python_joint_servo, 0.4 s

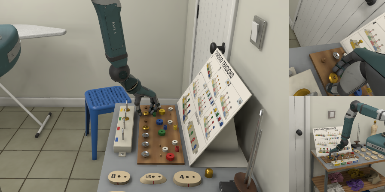R joints -11 71 101 -29 0, 580 118 23, 0 0 -100, 98 19 0, 33, tips 15 23 125, 21 71 126, 4 71 125. Torso joints 819. Camera 329 -836 615, 22 86 -46, 97 -25 0
arm.servo_j([-0.194, 1.240, 1.762, -0.505, 0.004])
arm.gripper.move(0.033)
arm.move_thumb(0.015, 0.023, 0.125)
arm.move_index(0.021, 0.071, 0.126)
arm.move_middle(0.004, 0.071, 0.125)
torso.move(0.819)

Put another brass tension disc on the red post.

arm.servo_j([-0.196, 1.241, 1.762, -0.506, 0.005])
arm.gripper.move(0.020)
arm.move_thumb(0.015, 0.029, 0.125)
arm.move_index(0.021, 0.062, 0.125)
arm.move_middle(0.004, 0.065, 0.125)
